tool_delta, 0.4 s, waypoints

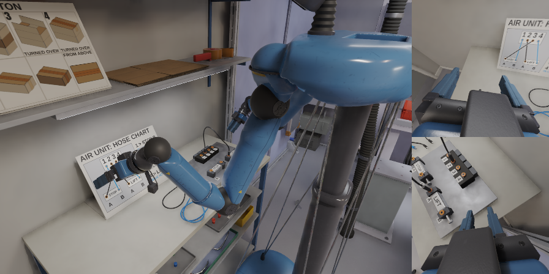R 169 692 1470, -56 77 -30, -48 0 88, 32. L -297 476 638, -75 62 25, 49 25 83, 94. Base. Camera 810, 0 45 89, 100 0 0

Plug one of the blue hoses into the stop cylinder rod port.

R499500499500500500500 L500501498500500500500 B484403499
